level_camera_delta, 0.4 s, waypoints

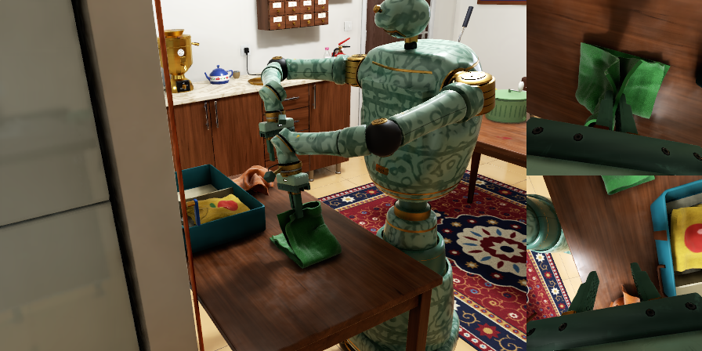R 31 539 1467, 8 99 -14, -89 1 -46, 50. L 72 627 1205, 12 97 -21, -47 25 85, 6. Base. Camera 1520, -2 38 92, 100 5 0

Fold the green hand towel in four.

R500500500 L484537529495500498501 B500500500
